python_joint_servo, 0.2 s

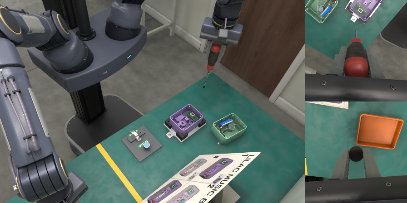R joints 31 42 3 64 -22 65 -24, 521 -497 966, -1 1 -100, 6 -100 -1, 23. L joints -17 38 5 72 -22 78 -42, 535 96 1111, 0 0 -100, -93 -36 0, 29. Torso joints 578. Base. Camera 769 -506 1624, -39 49 -78, 75 66 4
right.servo_j([0.541, 0.740, 0.058, 1.124, -0.378, 1.138, -0.423])
right.gripper.move(0.023)
left.servo_j([-0.295, 0.667, 0.083, 1.261, -0.388, 1.359, -0.729])
left.gripper.move(0.029)
torso.move(0.578)
base.move(0.000, 0.000, 0.000)

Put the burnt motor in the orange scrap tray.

right.servo_j([0.614, 0.845, 0.028, 0.990, -0.342, 1.127, -0.387])
right.gripper.move(0.000)
left.servo_j([-0.296, 0.667, 0.083, 1.260, -0.388, 1.361, -0.729])
left.gripper.move(0.000)
